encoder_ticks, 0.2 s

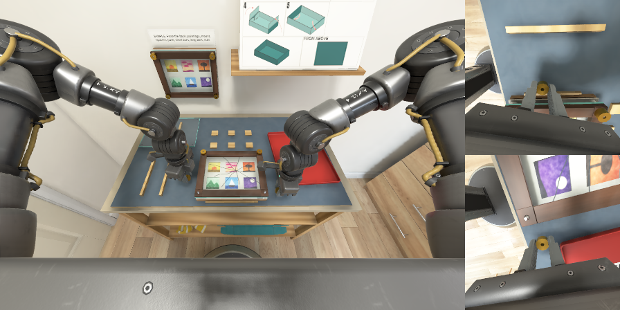R joints 105 19 -126 132 -57 -9 -74, 373 -173 57, -1 0 -100, 100 0 -1, 22. L joints 106 21 -127 122 -56 -3 81, 427 181 58, 0 0 -100, 97 -24 0, 22. Torso joints 708. Base. Head 0 53. Camera 126 1 596, 61 0 -79, 0 -100 0
3245,2268,613,3554,1401,1950,1204,22,3252,2290,607,3439,1406,2013,2973,22,708,0,0,2048,2049,2646

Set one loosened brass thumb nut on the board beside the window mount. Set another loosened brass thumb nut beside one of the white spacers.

3201,2268,613,3531,1393,1920,1312,0,3206,2296,618,3418,1394,1984,2880,0,709,0,0,2048,2049,2647
